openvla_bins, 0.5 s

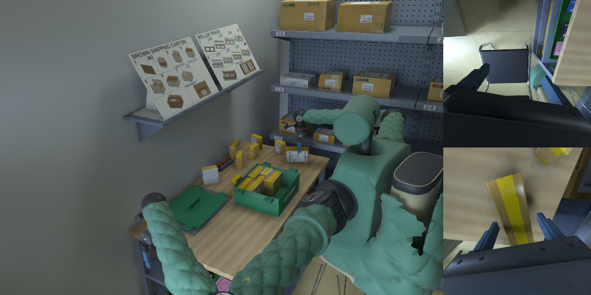R 482 1 2223, 6 90 44, 18 -44 88, 80. L -206 376 1253, 6 90 44, 69 -35 63, 110. Base. Camera 1103, -5 -90 -44

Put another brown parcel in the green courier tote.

127 131 129 128 128 128 100 128 128 128 128 128 128 255 128 128 128
